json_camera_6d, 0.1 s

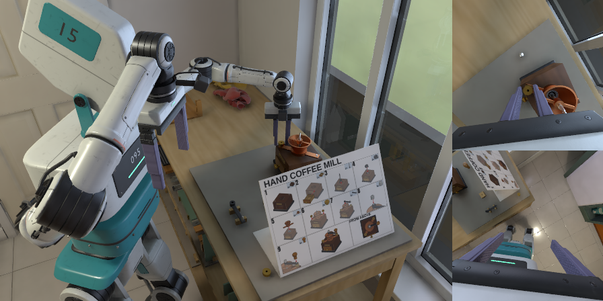R -119 27 840, 4 80 60, -28 58 -76, 128. L 216 -35 1499, 6 80 59, 100 0 -9, 30. Base. Camera 1001, -4 -80 -60
{"right": {"position": [-0.119, 0.027, 0.840], "rotation": [0.959, 0.135, -0.251, -0.282, 0.583, -0.762], "gripper": 0.128}, "left": {"position": [0.216, -0.035, 1.499], "rotation": [0.075, -0.597, 0.799, 0.996, 0.000, -0.093], "gripper": 0.030}, "base": [0.000, 0.000, 0.000]}

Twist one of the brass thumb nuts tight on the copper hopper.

{"right": {"position": [-0.119, 0.027, 0.840], "rotation": [0.958, 0.135, -0.251, -0.282, 0.583, -0.762], "gripper": 0.128}, "left": {"position": [0.215, -0.035, 1.499], "rotation": [0.077, -0.597, 0.799, 0.995, 0.001, -0.095], "gripper": 0.015}, "base": [0.000, 0.000, 0.000]}
